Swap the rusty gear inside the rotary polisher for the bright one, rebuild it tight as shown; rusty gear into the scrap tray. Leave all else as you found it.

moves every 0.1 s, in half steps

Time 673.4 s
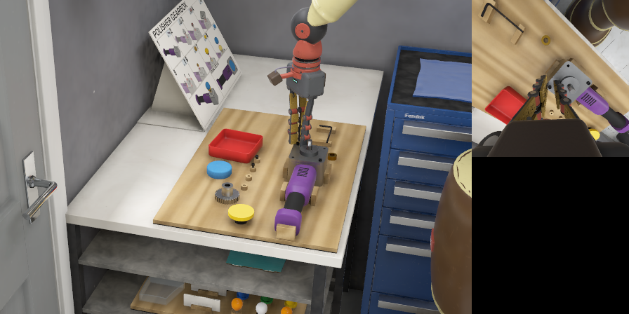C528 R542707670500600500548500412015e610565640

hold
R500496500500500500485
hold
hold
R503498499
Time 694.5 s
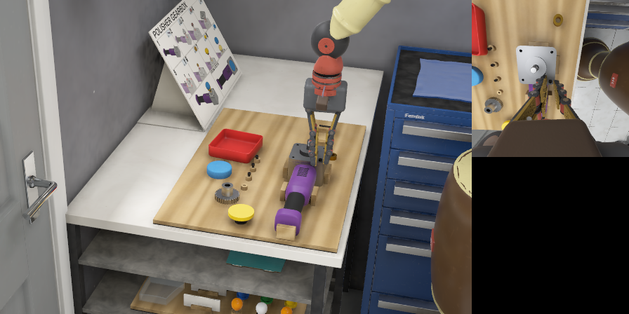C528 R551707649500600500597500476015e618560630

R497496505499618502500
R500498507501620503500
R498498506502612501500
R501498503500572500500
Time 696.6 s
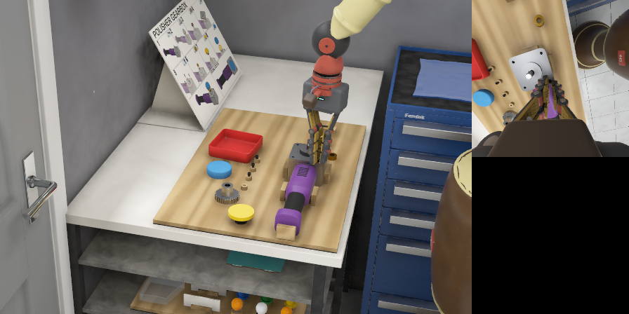C528 R551707649499600500593501463006e618560630

R507496500501382498500
R509496501501382498500
R508496503498382499500
R507496504500380500500
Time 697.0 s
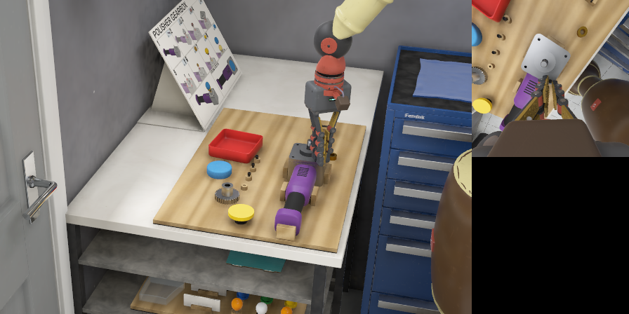C528 R553707649500600500590500544006e619560630

R507496504500380500500
R506498506500382500500
R505498508500382500500
R503498507502382501500
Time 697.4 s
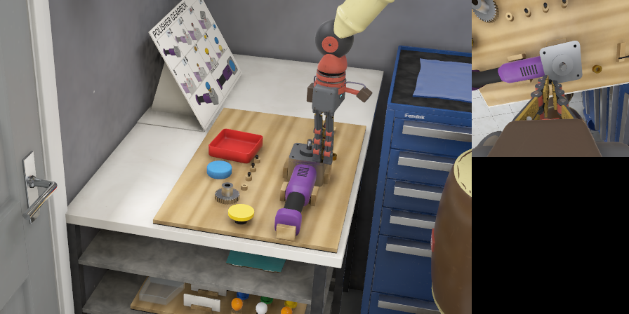C528 R554707650500600499528501596006e619560630

R502498508502382501500
R500498507502382501500
R498498506500380500500
R498498506502406501500
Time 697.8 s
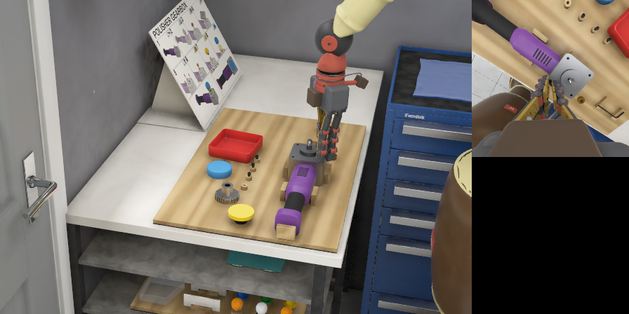C528 R554707651500600499449501586006e619560631

R499498502502450501500
hold
hold
hold
R500498500500500500510
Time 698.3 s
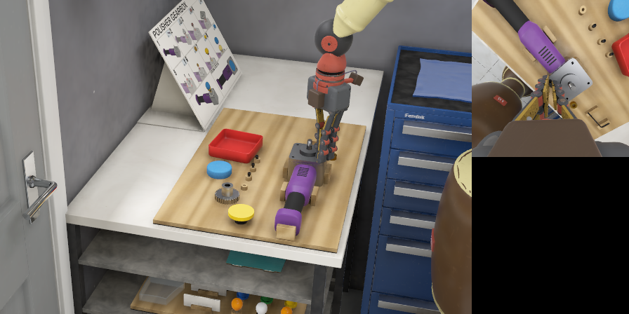C528 R553707652500600500438500579006e619560631

R500498500500500500508
hold
hold
hold
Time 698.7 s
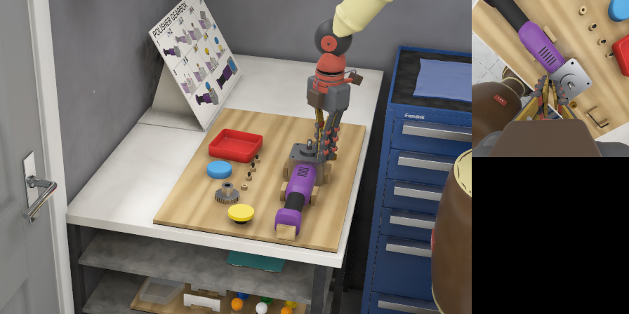C528 R553707652500600500438500578010e619560631

hold
hold
hold
R506496499500526500500
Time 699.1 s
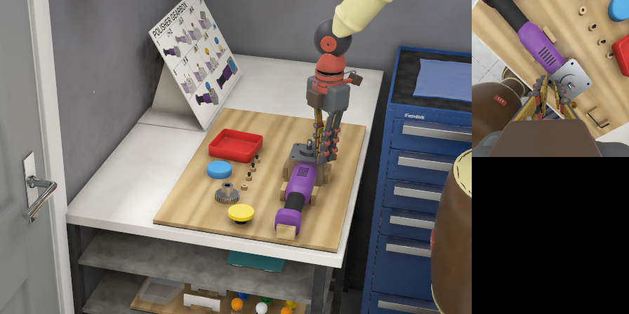C528 R553707652500600500439500579014e619560631

R505496496500570500500
R503498495500604500500
R503498495500616500500
R503498495500618500500
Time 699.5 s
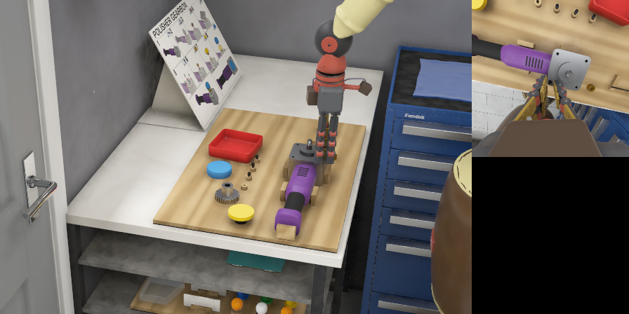C528 R554707651500600500505500600014e619560630

R502496494500618500500
R499496494500618500500
R499496494499620502500
R498498496499620502500
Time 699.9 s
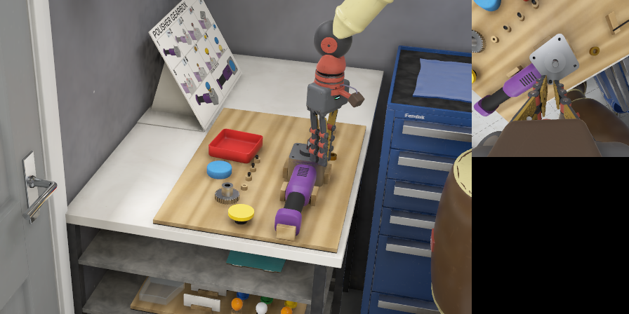C528 R553707649500600500577500563014e619560630

R497498498500618500500
R496498500500618500500
R496498500500618500500
R497498501500618500500
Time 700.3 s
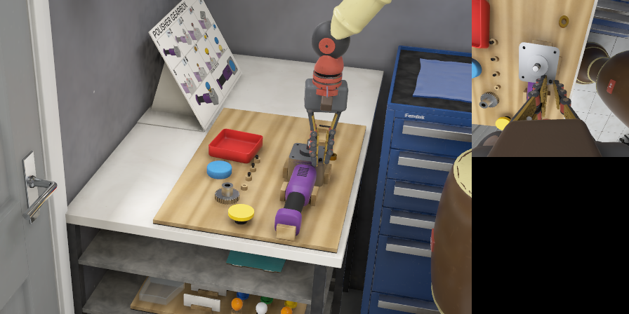C528 R552708649500600500599500486014e618560630

R496496502500618500500
R497496505500618500500
R497496505500620500500
R500498504502594501500
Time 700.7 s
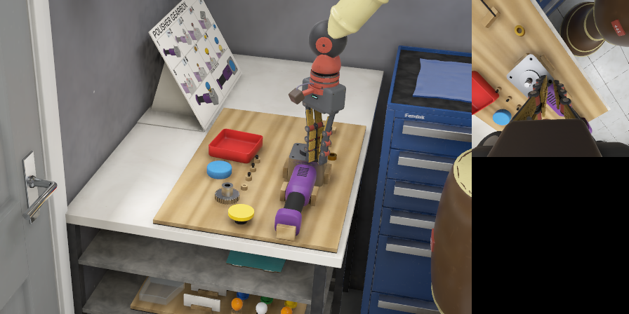C528 R551707650501600500557500418014e617561630

R501498503502550501500
hold
R502496501
hold
R502496501499500502486
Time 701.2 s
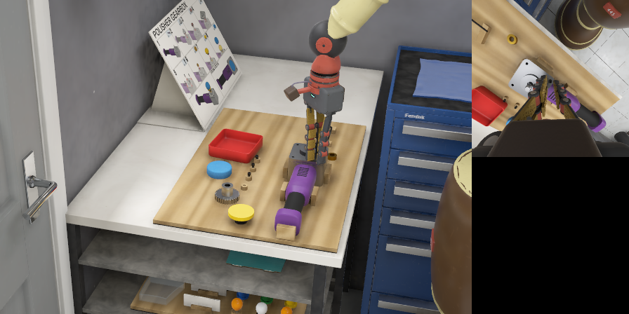C528 R550707650500600500546500411014e617561630

hold
hold
hold
hold
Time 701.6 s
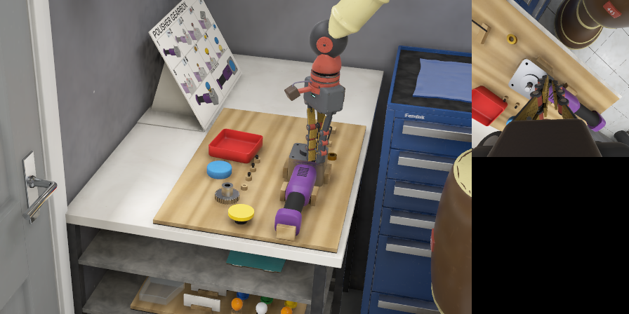C528 R550707650500600500546500411008e617560630

hold
hold
hold
hold
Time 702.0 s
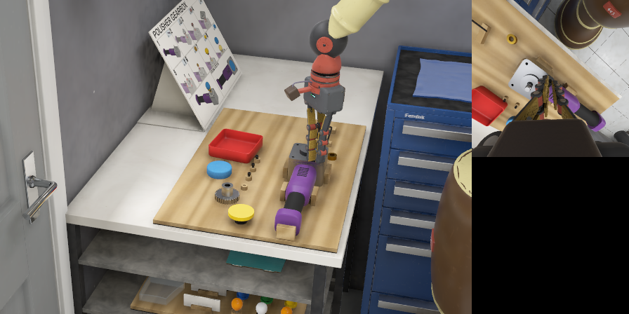C528 R550707650500600500546500411006e617560630

hold
R502498501500492500500
R504498498500454500500
R507498497500410500500
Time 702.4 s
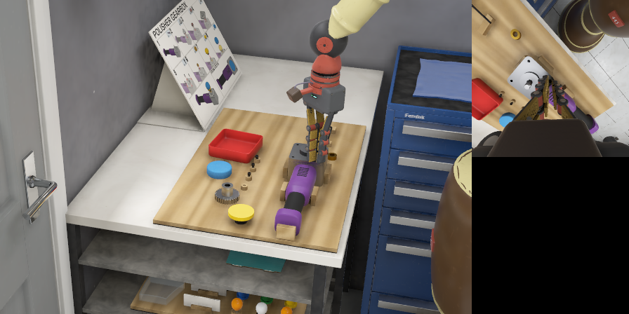C528 R551707649500600500563500422006e617560630

R507498497500386500500
R508498498500382500500
R509498501500382500500
R509498501500382500500
